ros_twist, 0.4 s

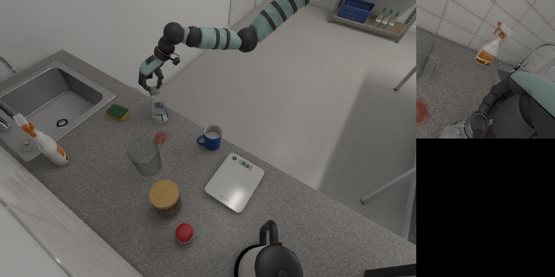R 604 -397 1116, 3 -2 -100, 84 -55 4, 24, tips 15 27 124, 22 66 125, 5 66 125, -11 40 66, -27 38 59. Base. Camera 1064 196 1758, -48 -32 -82, -57 82 1

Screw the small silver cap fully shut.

twist: {linear: {x: 0.002, y: 0.002, z: -0.001}, angular: {x: 0.01, y: -0.02, z: -0.59}}
gripper: {position: 0.026}
thumb: {thumb_x: 0.000, thumb_y: 0.000, thumb_z: 0.000}
index: {index_x: 0.000, index_y: 0.000, index_z: 0.000}
middle: {middle_x: 0.000, middle_y: 0.001, middle_z: 0.002}
ring: {ring_x: 0.000, ring_y: 0.000, ring_z: 0.000}
little: {little_x: 0.000, little_y: 0.000, little_z: 0.000}
cmd_vel: {linear: {x: 0.000, y: 0.000}, angular: {z: 0.000}}
